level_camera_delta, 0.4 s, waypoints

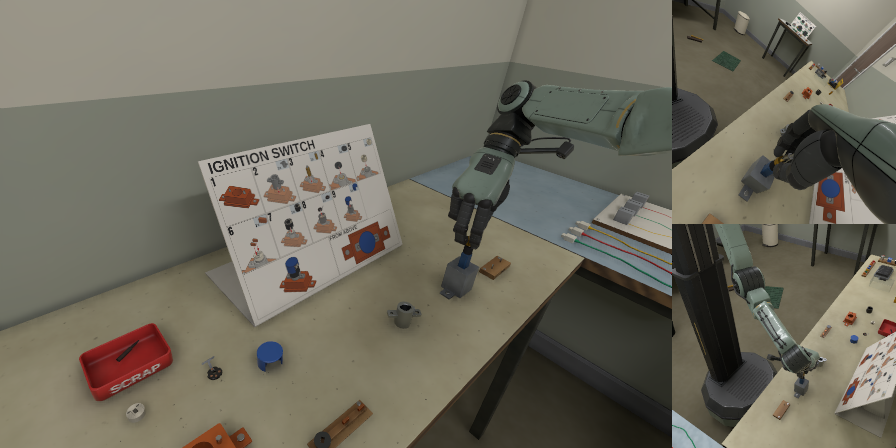R 295 376 598, 1 100 0, -68 0 -73, 9, tips 18 42 149, 31 69 149, 8 71 149, -13 52 68. Base. Camera 508, 4 52 85, 100 -7 0

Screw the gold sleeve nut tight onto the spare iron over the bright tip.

R501501499501573500491t502510497i499496499m500494498r500500500
